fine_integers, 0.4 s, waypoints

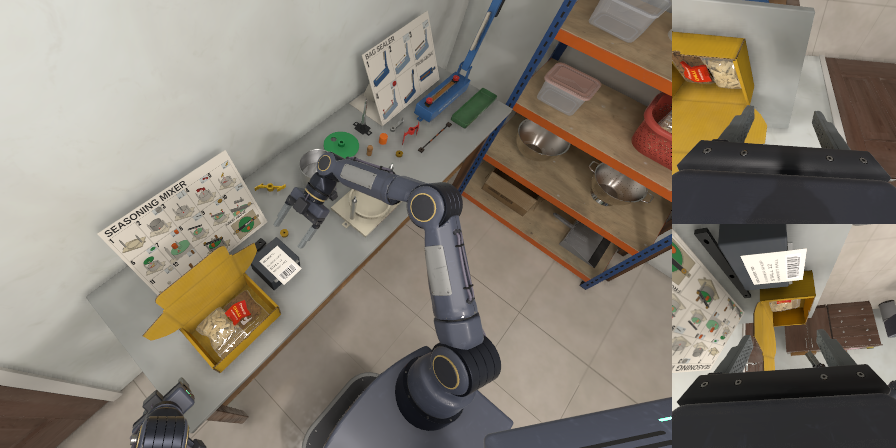R 599 -191 234, 1 77 -64, -100 1 0, 88. L 498 291 221, 50 0 -86, 1 100 1, 80. Base. Camera 196 99 1151, 31 -38 -87, -73 -68 4
59882,-19144,23413,-16977,17064,7891,8834,49779,29120,22069,130,26149,50,8000,0,0,0

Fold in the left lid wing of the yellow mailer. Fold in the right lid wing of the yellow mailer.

59893,-19139,23411,-16977,17066,7890,8834,56202,34250,19993,4974,28658,709,8000,-10,17,0
